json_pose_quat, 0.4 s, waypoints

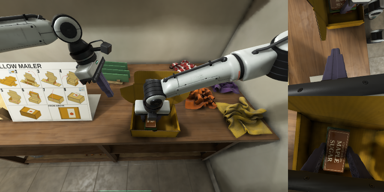R 422 -31 47, 21 0 -98, -2 -100 0, 56. L 470 149 183, 0 -21 -98, -100 -1 1, 0. Base. Head 0 49. Camera 148 1 535, 66 0 -75, 0 -100 0
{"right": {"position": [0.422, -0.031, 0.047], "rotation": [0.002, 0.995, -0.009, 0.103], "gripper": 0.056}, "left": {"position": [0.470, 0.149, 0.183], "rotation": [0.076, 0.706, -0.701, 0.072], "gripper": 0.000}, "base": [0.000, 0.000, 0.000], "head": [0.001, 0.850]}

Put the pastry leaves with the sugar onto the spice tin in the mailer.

{"right": {"position": [0.422, -0.031, 0.035], "rotation": [0.000, 0.995, -0.009, 0.104], "gripper": 0.071}, "left": {"position": [0.499, 0.137, 0.183], "rotation": [0.076, 0.698, -0.709, 0.073]}, "head": [0.004, 0.849]}
